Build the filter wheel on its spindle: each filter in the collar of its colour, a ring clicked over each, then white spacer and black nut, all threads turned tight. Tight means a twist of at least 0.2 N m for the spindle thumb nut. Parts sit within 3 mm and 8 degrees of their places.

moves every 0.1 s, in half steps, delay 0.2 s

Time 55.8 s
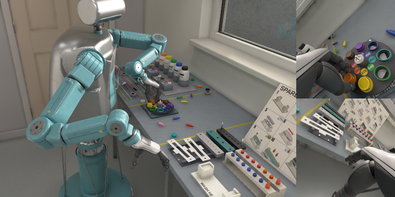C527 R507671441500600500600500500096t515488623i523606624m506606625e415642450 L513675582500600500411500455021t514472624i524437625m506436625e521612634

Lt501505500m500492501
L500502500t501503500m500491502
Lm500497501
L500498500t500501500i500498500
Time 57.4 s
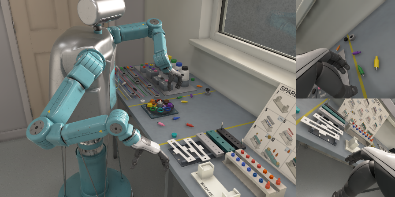C527 R507671441500600500600500500096t515488623i523606624m506606625e415642450 L547668609495600506423500436044t515482624i524424626m506424626e515594656

L585502574501476498500
L580504578501476498500
L574506583501474498500
L569506587500474497500
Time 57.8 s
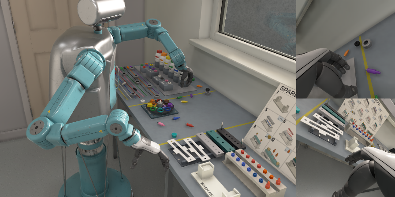C527 R507671441500600500600500500096t515488623i523606624m506606625e415642450 L565669624494600506435500424044t515482624i524424626m506424626e514595659

L559508593500474497500
L548508599498474496500
L533508603499472494500
L519510609497472493500e488508521
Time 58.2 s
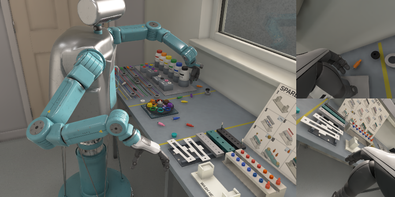C527 R507671441500600500600500500096t515488623i523606624m506606625e415642450 L579670642494600504451500413044t515482624i524424626m506424626e514599660

L508512611497474493500
L502512609499476492500
L500516590500480493500
L501516564499484494500
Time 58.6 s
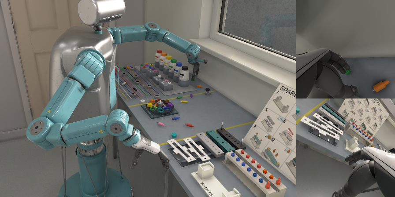C527 R507671441500600500600500500096t515488623i523606624m506606625e415642450 L583672665497600501469500405044t515482624i524424626m506424626e511601664

L500510534
L499504512
hold
hold
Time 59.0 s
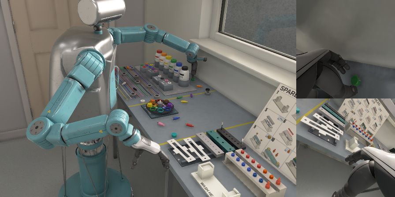C527 R507671441500600500600500500096t515488623i523606624m506606625e415642450 L584675677500600500477500403044t515482624i524424626m506424626e509604667

hold
L501518498t500494500i500505500m500506500
L501536498
L500536500t500494500i500505500m500506500
L500522500t500495500i500506500m500506500
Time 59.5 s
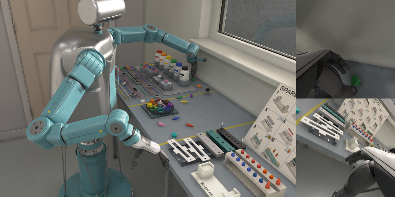C527 R507671441500600500600500500096t515488623i523606624m506606625e415642450 L584676677500600500477500403041t515481624i524425626m506425626e509605667

L500510500t500496500i500506500m500506500
Lt500496500i500506500m500506500
Lt500496500i500506500m500506500
Lt500495500i500506500m500506500
